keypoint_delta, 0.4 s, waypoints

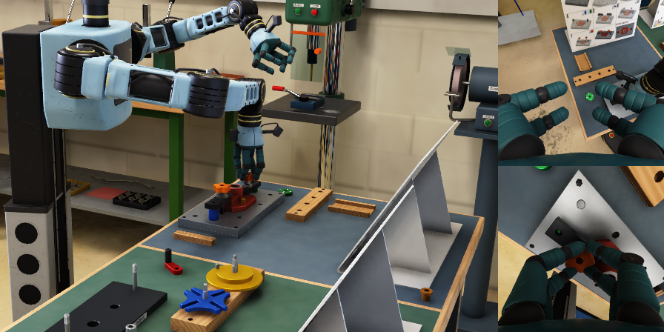R 14 569 1813, 0 100 0, 33 0 -94, 0, tips 20 -3 124, 19 13 129, -19 10 128, -19 -12 129. L 105 323 1989, 53 67 -52, -69 0 -72, 29, tips 19 23 109, 19 -23 109, -19 -23 109, -19 22 109. Base. Camera 655, 1 29 96, 100 -3 0

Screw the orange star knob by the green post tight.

R498500502520501496480501504t498497502i500480490m500484492r500519491 L500500501503500502496500496t500499500i500500500m500500500r500500500 B500500500
